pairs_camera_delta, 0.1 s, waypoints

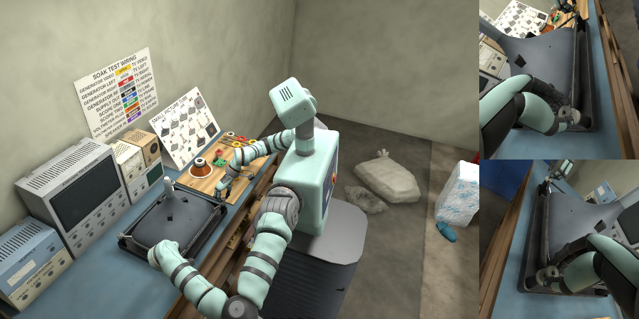R -70 166 1355, -2 78 63, -84 33 -43, 15, tips 13 25 105, 20 53 105, 6 51 105. L -224 357 1120, 1 77 64, 14 63 -77, 15, tips 13 -26 104, 20 -53 105, 6 -54 105. Base. Camera 1868, 0 -78 -63

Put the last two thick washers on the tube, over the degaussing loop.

R: position x=-2 y=+2 z=+2 rotation rx=+0.5 ry=+0.2 rz=-0.3 grip=-14 thumb thumb_x=+0 thumb_y=+6 thumb_z=-2 index index_x=-1 index_y=-3 index_z=-1 middle middle_x=+0 middle_y=-5 middle_z=-2 | L: position x=-1 y=+1 z=+3 rotation rx=-0.1 ry=-0.1 rz=+0.1 grip=-14 thumb thumb_x=+0 thumb_y=-6 thumb_z=-2 index index_x=-1 index_y=+3 index_z=-1 middle middle_x=+0 middle_y=+1 middle_z=+0 | base forward=+0 left=+1 turn_left=+0.0
